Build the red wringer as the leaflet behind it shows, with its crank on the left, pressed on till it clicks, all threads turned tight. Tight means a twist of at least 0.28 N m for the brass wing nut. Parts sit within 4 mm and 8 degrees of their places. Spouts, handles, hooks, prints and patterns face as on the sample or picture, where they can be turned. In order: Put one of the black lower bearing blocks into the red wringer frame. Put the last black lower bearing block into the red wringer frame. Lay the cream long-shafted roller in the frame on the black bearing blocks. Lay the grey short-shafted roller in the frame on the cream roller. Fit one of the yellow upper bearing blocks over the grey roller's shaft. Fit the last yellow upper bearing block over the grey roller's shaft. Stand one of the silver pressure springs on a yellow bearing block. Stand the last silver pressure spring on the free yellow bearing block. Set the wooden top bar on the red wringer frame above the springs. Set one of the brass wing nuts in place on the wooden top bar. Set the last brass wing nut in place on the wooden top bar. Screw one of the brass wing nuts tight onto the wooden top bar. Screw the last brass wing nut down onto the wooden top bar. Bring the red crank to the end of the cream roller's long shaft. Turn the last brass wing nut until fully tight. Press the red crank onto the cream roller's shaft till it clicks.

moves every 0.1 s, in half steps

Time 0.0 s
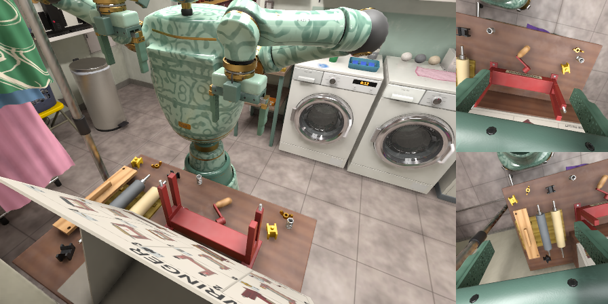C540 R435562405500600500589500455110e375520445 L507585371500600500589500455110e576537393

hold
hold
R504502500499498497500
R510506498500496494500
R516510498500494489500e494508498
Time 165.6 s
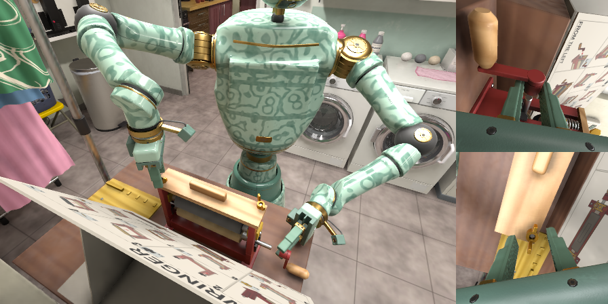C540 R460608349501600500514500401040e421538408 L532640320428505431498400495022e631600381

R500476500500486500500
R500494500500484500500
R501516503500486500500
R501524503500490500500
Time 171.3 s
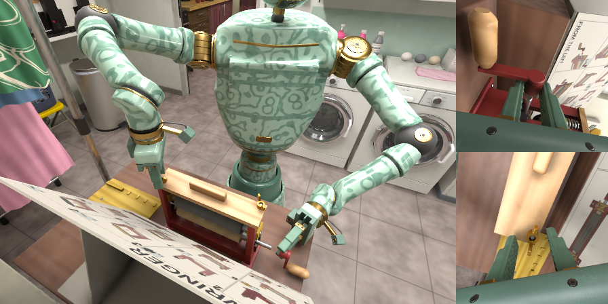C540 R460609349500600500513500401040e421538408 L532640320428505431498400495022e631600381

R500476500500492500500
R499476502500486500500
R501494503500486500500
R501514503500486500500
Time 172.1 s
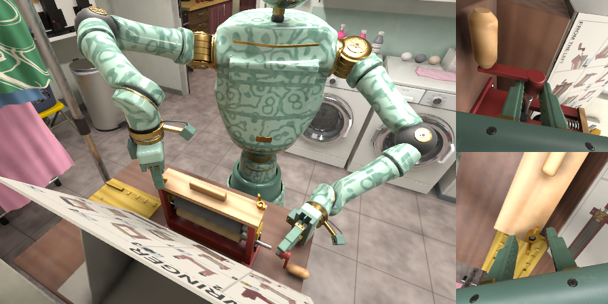C540 R460610349500600500525500403040e421540408 L532640320428505431498400495022e631600381

hold
R502498501500500500460
hold
hold
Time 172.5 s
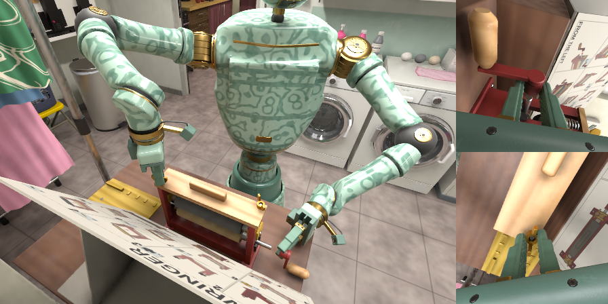C540 R461610349500600500525500403016e421540408 L532640320428505431498400495022e631600381

hold
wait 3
R499498502500512500500
R499498502500524500500
R499498502500518500500
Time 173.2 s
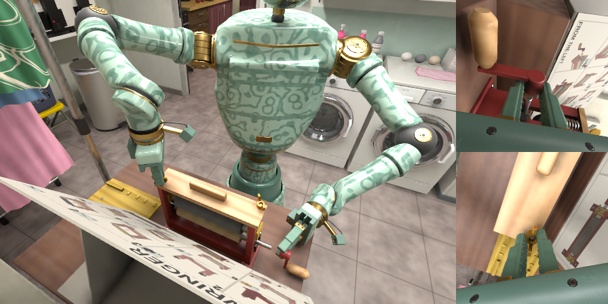C540 R461610349500600500516500401015e421539408 L533640320428505431498400495022e631600381

hold
hold
R499498502500500500525
hold
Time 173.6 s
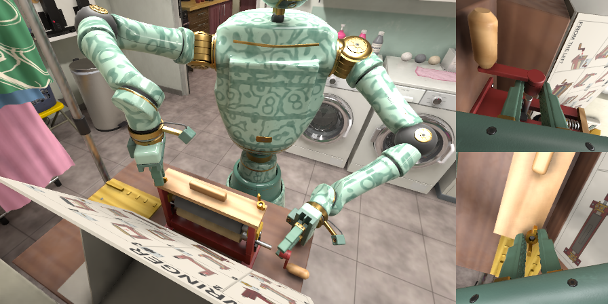C540 R460610349500600500514500401033e421539408 L532640320428505431498400495022e631600381

hold
hold
hold
R500492500
R500482500
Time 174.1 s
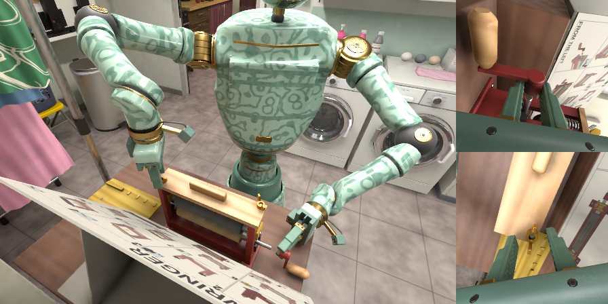C540 R460609349500600500514500401040e421539408 L532640320428505431498400495022e631600381

R501476503500494500500
R501476503500486500500
R500494500500484500500
R500516500500486500500
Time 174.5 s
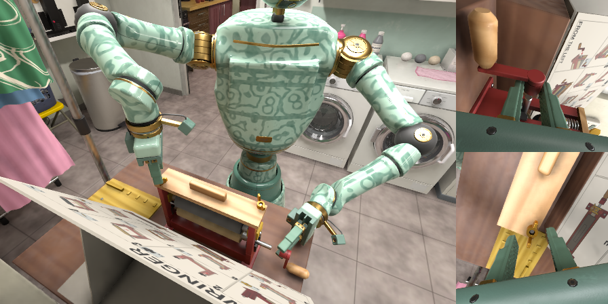C540 R460606349500600500523500403040e421538409 L532640320428505431498400495022e631600381

R501524503500492500500
R501518503
R499510502
hold
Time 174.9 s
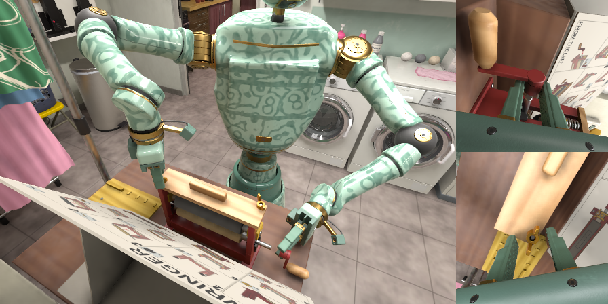C540 R460610349500600500525500403040e421540408 L532640320428505431498400495022e631600381

hold
R500498500498500499460
hold
hold
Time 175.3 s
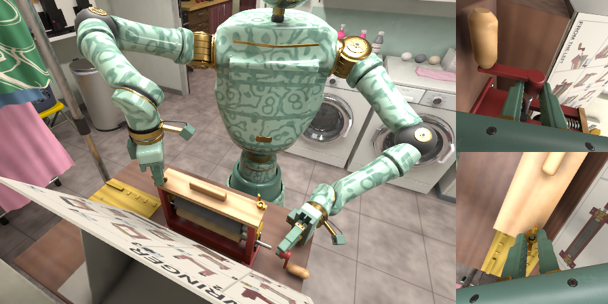C540 R460610349500600499525499403015e420540408 L532640320428505431498400495022e631600381

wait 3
R501498503500502500500
R501498503500512500500
R501498503500522500500
R501498503500518500500
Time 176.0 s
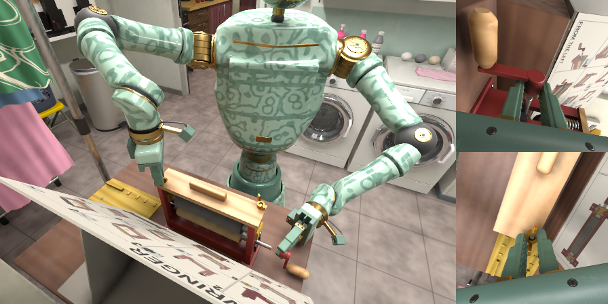C540 R460610349500600499519499402015e421539408 L532640320428505431498400495022e631600381

hold
hold
R501498503500500500525
hold
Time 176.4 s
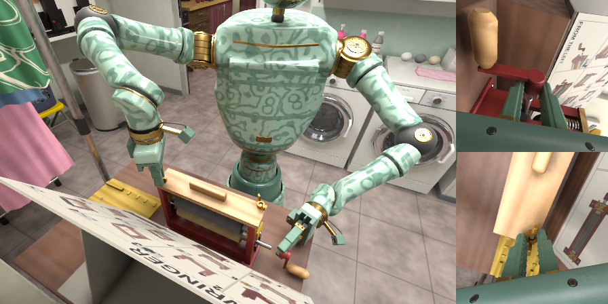C540 R460610349500600499513499401021e421539408 L532640320428505431498400495022e631600381

hold
R500500500
R500498500
R500492500
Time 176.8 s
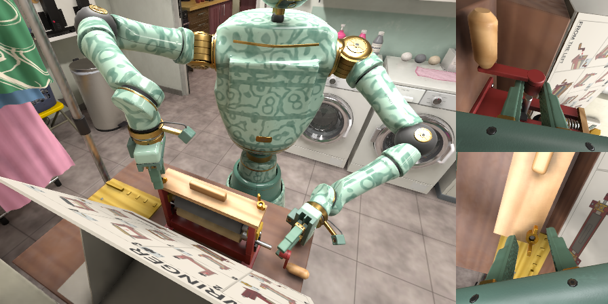C540 R460610349500600499513499401040e421539408 L532640320428505431498400495022e631600381

R499482502500498500500
R499476502500492500500
R500476500500488500500
R500494500500486500500
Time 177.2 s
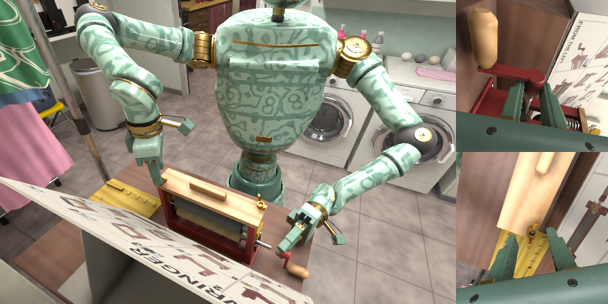C540 R460605349500600499519499402040e421538409 L532640320428505431498400495022e631600381

R501516503500486500500
R501524503500490500500
R500518500
R500510500
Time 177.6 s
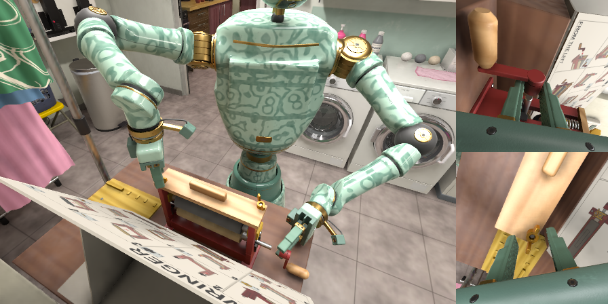C540 R460609349500600500526500403040e420540408 L532640320428505431498400495022e631600381

hold
hold
R499498502500500500460
hold
